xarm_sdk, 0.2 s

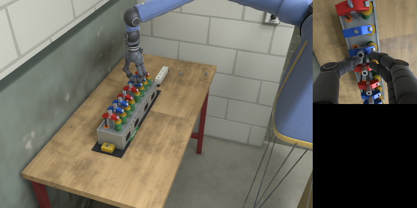R 906 -220 208, -1 1 -100, -98 20 1, 21, tips 0 -22 176, 15 22 178, -15 22 178. Base. Camera 251 1156 1162, 29 -75 -60, -93 -36 0
arm.set_servo_cartesian([906.3, -219.5, 207.8, 179.4, 0.3, -101.7])
arm.set_gripper_position(117)
arm.move_thumb(0.0, -21.8, 176.2)
arm.move_index(15.2, 21.6, 177.9)
arm.move_middle(-15.2, 21.8, 177.8)
base.move(0.0, 0.0, 0.0)

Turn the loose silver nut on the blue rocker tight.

arm.set_servo_cartesian([904.3, -241.9, 207.6, 179.6, 0.2, -102.0])
arm.set_gripper_position(138)
arm.move_thumb(0.0, -25.0, 177.4)
arm.move_index(15.2, 22.0, 178.1)
arm.move_middle(-15.2, 21.7, 177.7)
base.move(0.1, 0.0, 0.0)
